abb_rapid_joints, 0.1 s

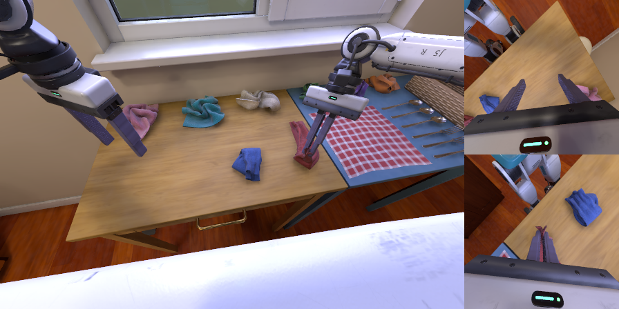R joints 101 57 -108 94 -60 91 -91, 386 -273 897, -38 24 -90, 78 60 -17, 7. L joints 94 50 -77 112 98 -104 35, 413 212 978, 0 0 -100, 47 88 0, 88. Torso joints 318. Base. Head -8 55. Camera 141 -10 1276, 57 -8 -82, -14 -99 0
T_ROB_R: MoveAbsJ [101.4,57.3,-108.2,94.4,-60.0,91.4,-91.1], vmax, fine, tool0;
T_ROB_R: g_MoveTo 7.2;
T_ROB_L: MoveAbsJ [93.9,49.5,-77.0,111.7,98.4,-103.7,35.5], vmax, fine, tool0;
T_ROB_L: g_MoveTo 88.1;
Set_torso [318.4];
Set_base [0.0,0.0,0.0];
Set_head [-8.0,55.1];

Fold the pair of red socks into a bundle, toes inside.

T_ROB_R: MoveAbsJ [99.2,55.4,-108.6,85.7,-54.8,94.6,-98.4], vmax, fine, tool0;
T_ROB_R: g_MoveTo 4.4;
T_ROB_L: MoveAbsJ [94.1,49.5,-77.0,111.6,98.6,-103.9,35.5], vmax, fine, tool0;
Set_torso [317.0];
Set_base [0.0,0.1,0.0];
